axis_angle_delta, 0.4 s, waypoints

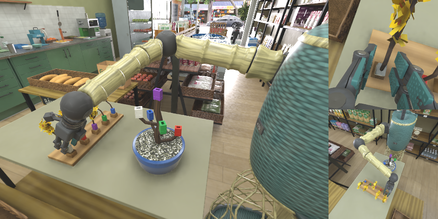R 871 119 946, 54 -4 -84, -8 -100 0, 34. Base. Camera 396 451 1375, 21 -82 -53, -97 -25 0

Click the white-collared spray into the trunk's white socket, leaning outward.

position: 0.5 -0.1 -0.7; rotation: 0.29 -0.95 -0.11 0.2
base: 0.0 0.0 0.0
